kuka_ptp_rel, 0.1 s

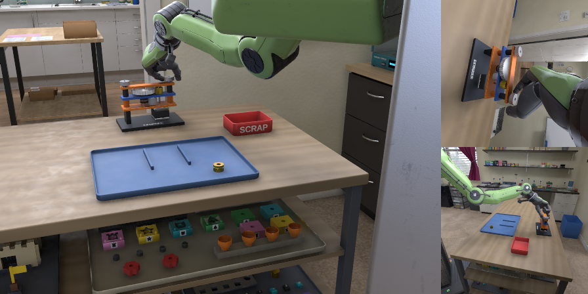R joints 33 27 67 -57 -34, 641 -495 987, 4 -70 -71, 98 18 -12, 20, tips 15 22 124, 15 72 126, 6 43 69, -10 40 62. Torso joints 810. Base. Camera -135 445 1245, 51 -78 -36, -84 -54 -1

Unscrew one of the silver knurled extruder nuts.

PTP_REL {A1 4.11, A2 -0.11, A3 -5.05, A4 -3.06, A5 7.44}
GRIP(20.6)
